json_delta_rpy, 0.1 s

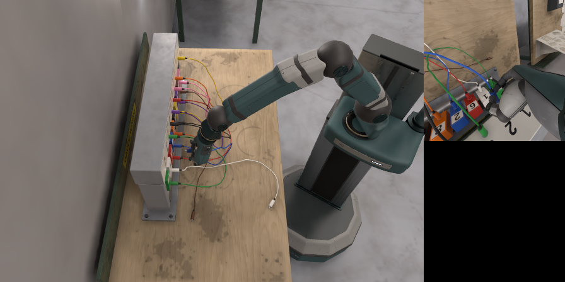R 482 -458 257, -12 -71 -69, 67 45 -59, 2, tips 17 34 107, 19 57 108, 7 45 63. Base. Camera 987 -36 1340, -45 -30 -84, -55 83 0

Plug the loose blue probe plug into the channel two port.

{"arm": {"grip": 0.01, "thumb": {"thumb_x": 0.0, "thumb_y": -3.0, "thumb_z": 2.0}, "index": {"index_x": 0.0, "index_y": 3.0, "index_z": 3.0}}}
